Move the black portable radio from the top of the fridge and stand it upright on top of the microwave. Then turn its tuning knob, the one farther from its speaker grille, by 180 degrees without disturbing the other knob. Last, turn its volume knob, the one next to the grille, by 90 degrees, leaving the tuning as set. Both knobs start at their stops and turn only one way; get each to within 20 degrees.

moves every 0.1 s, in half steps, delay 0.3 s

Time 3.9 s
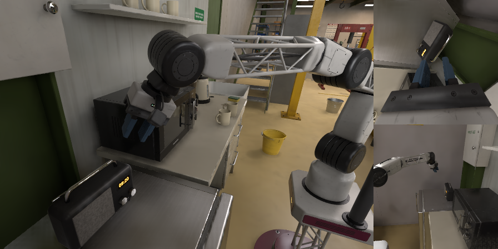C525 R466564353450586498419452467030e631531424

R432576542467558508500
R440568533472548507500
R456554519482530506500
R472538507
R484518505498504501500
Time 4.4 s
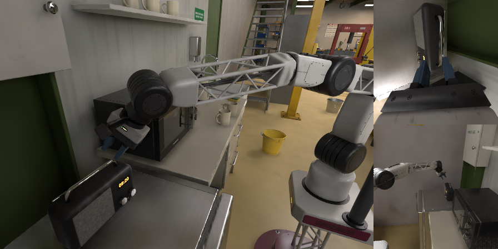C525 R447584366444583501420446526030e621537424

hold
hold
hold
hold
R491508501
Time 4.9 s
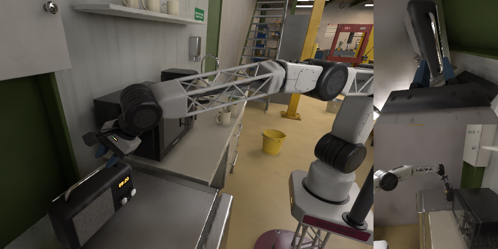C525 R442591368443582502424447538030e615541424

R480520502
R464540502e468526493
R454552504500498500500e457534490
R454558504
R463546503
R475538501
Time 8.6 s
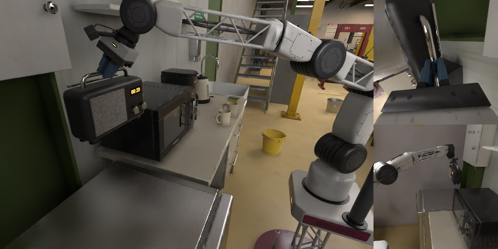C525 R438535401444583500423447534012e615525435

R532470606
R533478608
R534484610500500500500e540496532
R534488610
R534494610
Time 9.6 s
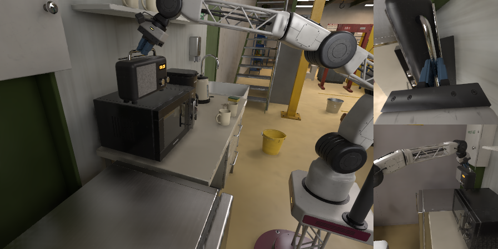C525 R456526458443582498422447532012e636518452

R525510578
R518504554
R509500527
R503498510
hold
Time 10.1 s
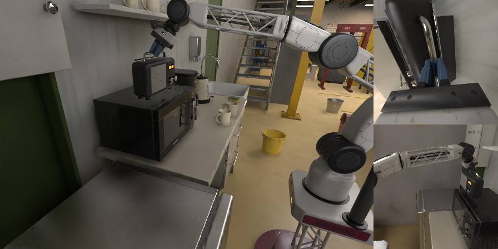C525 R463529482443582499422446532012e642519458

hold
R502494499
hold
R502500499
R502512499
R503522501
R503526501
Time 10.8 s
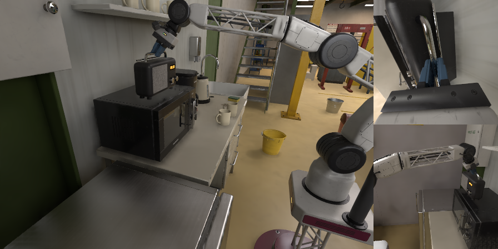C525 R464530485443582499422447532012e643519458

R503522501e503514501
R502516499e502512499
R502508499
hold
hold
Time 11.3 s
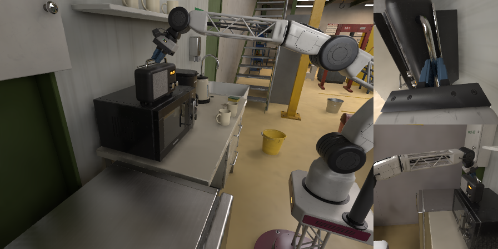C525 R464537485443582499422446532012e644521458

R497508499500500500523
hold
hold
hold
R500504500
hold
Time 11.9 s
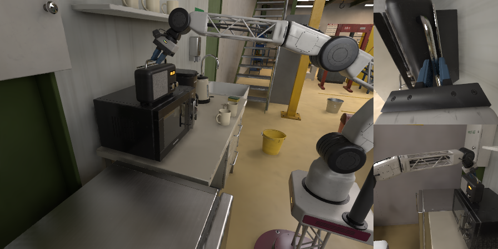C525 R464537485443582499422446533024e644522458

R500504500
R507494500
R519480500
R539464503502502499500
R554460505502506503500
R556470509505510516500e578484487
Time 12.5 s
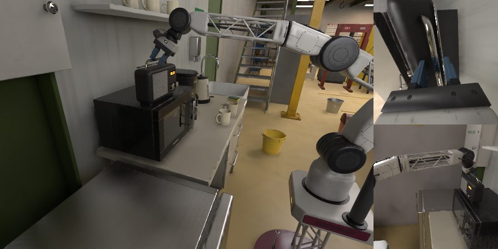C525 R465537485443582499422446532035e645522458

R551486512506512526500e592480483
R549498513511512535500e601478482
R549508515514512540500e604480480
R547520516515510542500e603484481
R546530519516504544500e594488482
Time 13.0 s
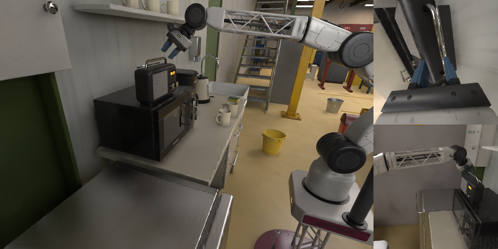C525 R478529487432573506433435535035e661518455

R543542519518500543500e581494485
R539550519520500542500e568516485
R533556517521500543500e551522488
R528560520521500543500e534510491
R523566519522502541500e514498496
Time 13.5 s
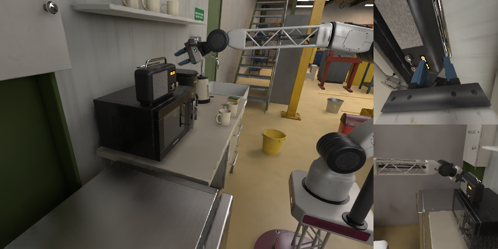C525 R490537491410540519465410526035e686514451

R517570520521506536500e494490501
R510572522519514524500e474476506
R501574521514520508500e461472509
R495566519512522500500e459480510
R494548513508516498500e467490508
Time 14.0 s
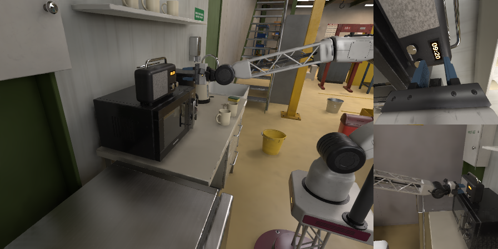C525 R496554496403503525499400508035e693516449

R494528506505508497500e480496505
hold
hold
hold
hold
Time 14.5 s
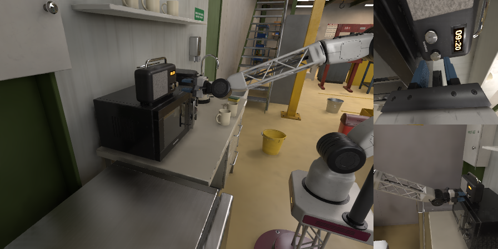C525 R495567500408500538500400500035e685512451

R489500504
R477500509
R466500513
R461500513
R466500513
R474500511
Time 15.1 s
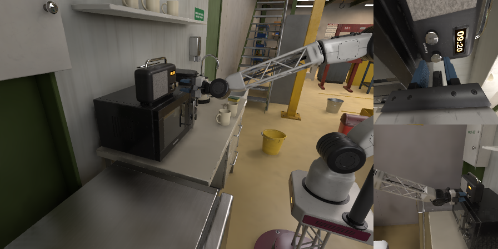C525 R493567501407500538500400500035e682511451

R485500506
hold
hold
hold
R500500500500500500465
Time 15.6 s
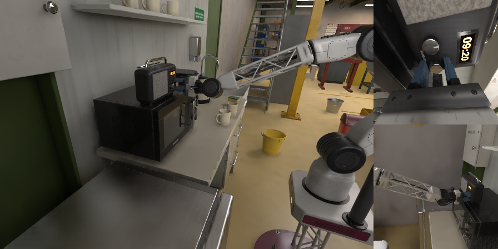C525 R485567503407500538500400500035e674511453

hold
hold
hold
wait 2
R500502500497500502500
R500502500479500508500e504512500
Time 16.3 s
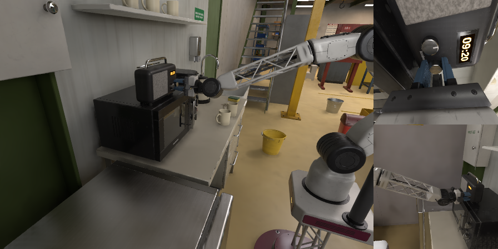C525 R485567504407500538500400500027e674511453

R500502500459500517500e506518499
R500502500435500527500e508524498
R500502500415500534500e511530498
R500502500404500538500e512536497
R500502500401500540500e512538497
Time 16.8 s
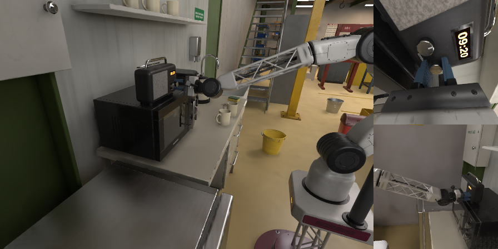C525 R485567504408500538509402520027e675513453

R500502500401500540500e512540497
R500502500402500539500
R500502500408500538500e506516499
R500502500415500534500e504508500
R500502500420500533500e500498500
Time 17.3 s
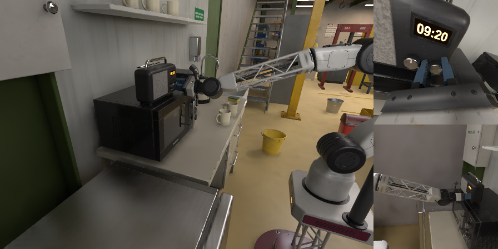C525 R485567504408500538535461585027e678523452

R502502499422500532500e502504499
R502502499420500533500e504514500
R502502499417498533500e504514500
R502502499414498535500e502506499
R500502500410500537500e502502499
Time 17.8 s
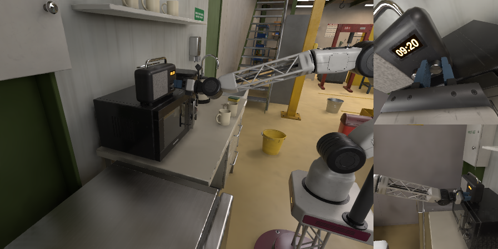C525 R485567504408500539535541584027e679526452

R500502500408500538500e500500500
R500502500420500533500e498492501
R500502500435500527500e496480500
R500502500457500518500e496478500
R500502500481500507500e498488501
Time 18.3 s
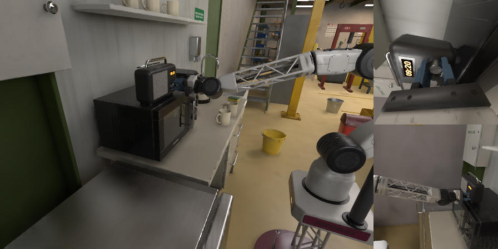C525 R485567504408500538511596526027e679528452

Re500496500
R500502500500500500500
hold
hold
R500502500500500500510
R500502500500500500508
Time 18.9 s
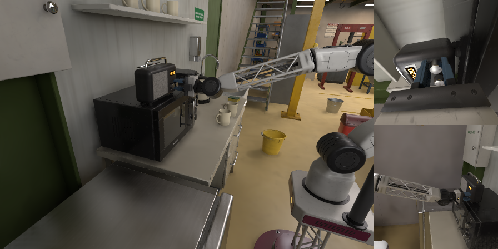C525 R485567504408500538500600500027e679524452

hold
hold
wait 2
R507498496e504488500
R518498492e511474498
R521498485511500496500e510454497
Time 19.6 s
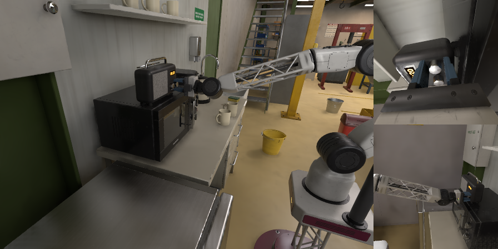C525 R485567504408500538500600500035e678524452

R515502475528500488500e502442499
R504502467544500481500e493448500
R495502464556500476500
R489502465562500475500
R486504464562500475500
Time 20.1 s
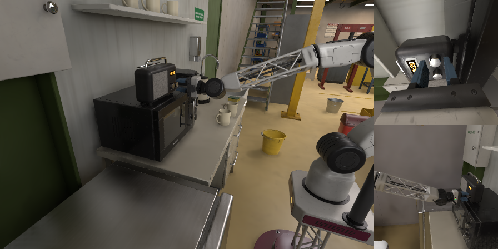C525 R489567500408500538504600509035e680516452

R481504472554500477500
R476502484541500483500
R474502495524500490500
R474500504
R481500507502500499500
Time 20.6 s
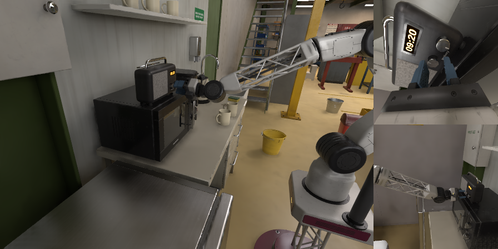C525 R486568491408500538524579557035e675507452

R490498506
R497500502
hold
hold
R500500500500500500465
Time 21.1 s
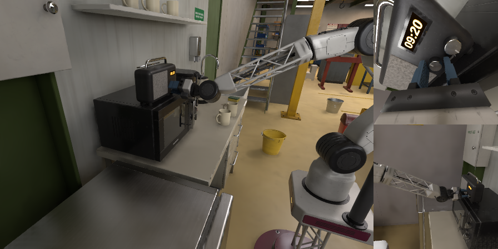C525 R481568491408500538527571565035e669506453

hold
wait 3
R500500500
R500500500489500504500
R499498498469500511500
R499498498445500521500e511520498
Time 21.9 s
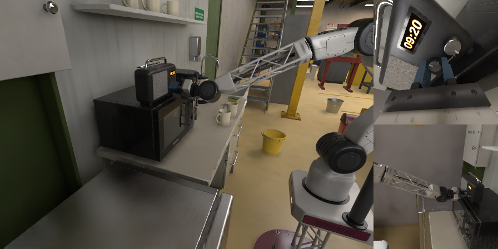C525 R481568492408500538527571565027e669506453

R499496498422500532500e515530498
R501496497407500539500e515534498
R500494500401500540500e515536498
R500494500401500540500e517540497
R501496502401500540500e517544497
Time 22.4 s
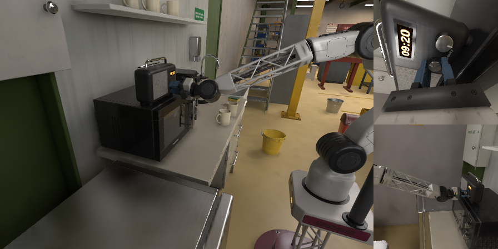C525 R480567491408500538514593534027e671510453

R503496501412500536500e511526498
R503498501431500529500e502498499
R503500501456500519500e496482500
Re497488499
R500502500496500500500
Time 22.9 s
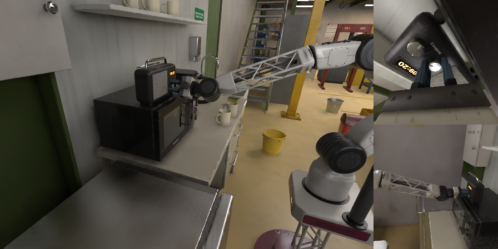C525 R480566491407500538480584450027e675520452

hold
R502502499
R502502499500500500510
R502502499500500500508
hold
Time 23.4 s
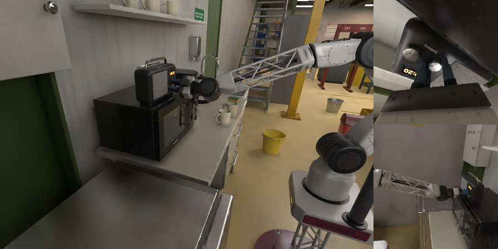C525 R480566492407500538473571434027e674517452

hold
R505498497
R515500494e512486497
R536498486e527472495
R560500476e553472492
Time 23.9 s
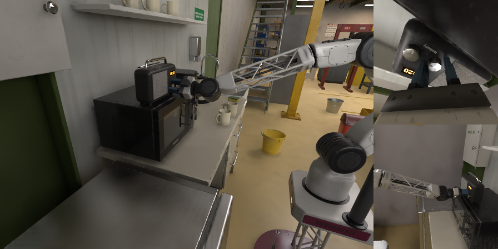C525 R481566491407500538473571434035e674517452

R577498469e574484491
R582500466e581494492
R571500470e570496493
R548502479e549498497
R524500490e525500499
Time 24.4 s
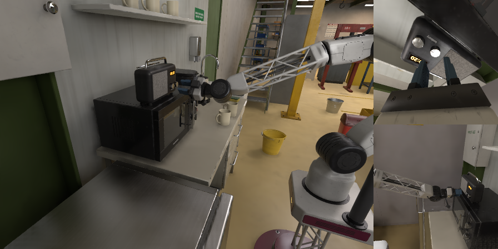C525 R495566486407500538473571435035e685513451

R510500497e509500499
Re503500501
hold
hold
hold
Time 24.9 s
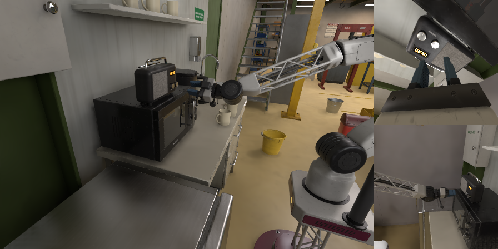C525 R504566482407500538473571435035e696512450

hold
hold
hold
hold
hold
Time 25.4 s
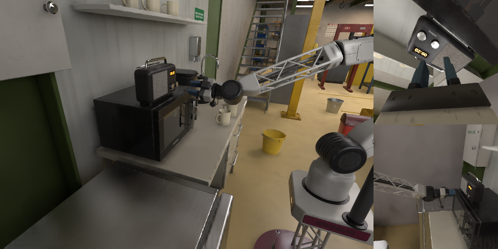C525 R504566482407500538473571434035e696512450

hold
hold
hold
hold
hold
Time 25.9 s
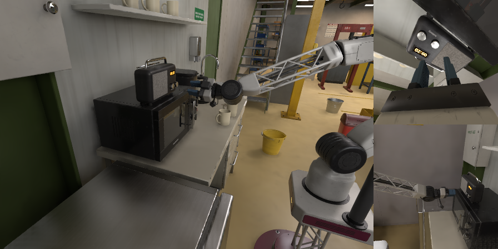C525 R504566482407500538473571434035e696512450

done
